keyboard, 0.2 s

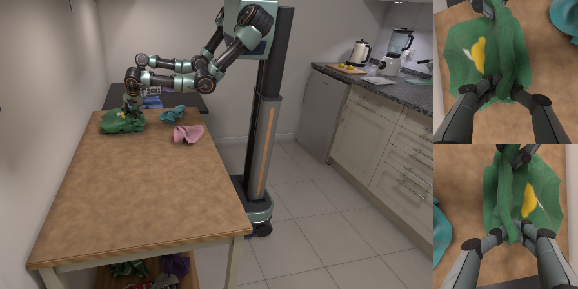R -418 530 1330, -12 91 -40, -93 -24 -27, 1, tips 0 -3 144, 12 15 148, -12 16 145. L -397 536 1192, -20 91 35, 98 21 1, 1, tips 0 5 144, 12 -12 148, -12 -16 144. Base. Camera 632, 3 50 87, 100 -5 0

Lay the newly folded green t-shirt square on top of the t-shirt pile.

R> d4 f13 w2 e1 x1 L> d4 f12 w1 x1
